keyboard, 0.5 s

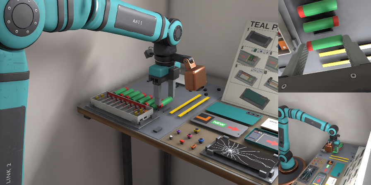R 75 489 1029, 0 100 0, 65 0 76, 64. Camera 1337, -1 41 91, 100 2 0

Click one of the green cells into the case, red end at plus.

> a24 r22 s14 q44 x9
